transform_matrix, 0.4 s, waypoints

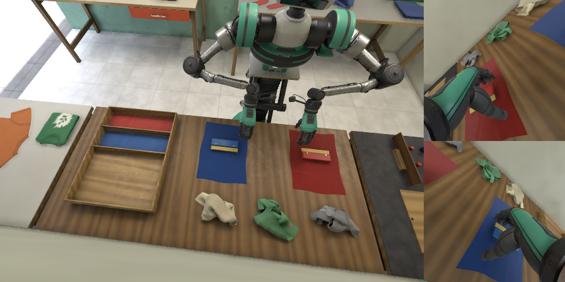R 378 -122 104, 0 1 -100, 100 0 0, 88, tips 15 -5 124, 21 98 126, 4 98 126, -13 99 122, -28 99 105. L 384 136 109, 1 0 -100, -100 -1 -1, 88, tips 15 5 124, 21 -98 125, 4 -98 125, -13 -98 122, -27 -95 107. Base. Camera 937 -257 962, -47 -5 -88, -12 99 1
right matrix: 0.000 1.000 -0.002 0.378 1.000 0.000 0.006 -0.122 0.006 -0.002 -1.000 0.104; gripper: 0.088; thumb: 0.015 -0.005 0.124; index: 0.021 0.098 0.126; middle: 0.004 0.098 0.126; ring: -0.013 0.099 0.122; little: -0.028 0.099 0.105
left matrix: 0.008 -1.000 0.010 0.384 -1.000 -0.008 -0.002 0.136 0.002 -0.010 -1.000 0.109; gripper: 0.088; thumb: 0.015 0.005 0.124; index: 0.021 -0.098 0.125; middle: 0.004 -0.098 0.125; ring: -0.013 -0.098 0.122; little: -0.027 -0.095 0.107
base: 0.000 0.000 0.000

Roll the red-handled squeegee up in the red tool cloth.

right matrix: -0.002 1.000 -0.004 0.359 1.000 0.002 0.008 -0.093 0.008 -0.004 -1.000 0.105; thumb: 0.015 -0.006 0.124; little: -0.028 0.099 0.106
left matrix: 0.006 -1.000 0.008 0.364 -1.000 -0.006 -0.003 0.099 0.003 -0.008 -1.000 0.110; gripper: 0.089; ring: -0.012 -0.098 0.122; little: -0.028 -0.099 0.105
